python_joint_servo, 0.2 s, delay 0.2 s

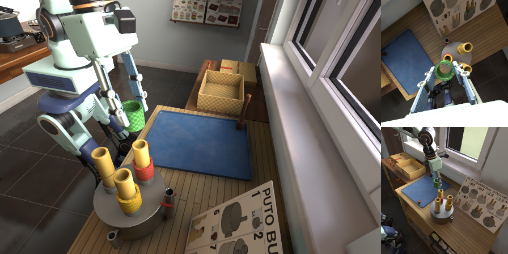R joints 21 22 -27 93 19 58 -38, 453 -343 342, 20 -6 -98, -27 -96 0, 50. Torso joints 404. Base. Camera 634 -643 586, -12 75 -66, 98 20 6
arm.servo_j([0.361, 0.389, -0.475, 1.623, 0.325, 1.010, -0.670])
arm.gripper.move(0.050)
torso.move(0.404)
base.move(0.000, 0.000, 0.000)

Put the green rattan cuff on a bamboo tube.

arm.servo_j([0.478, 0.401, -0.534, 1.565, 0.364, 1.085, -0.801])
arm.gripper.move(0.040)
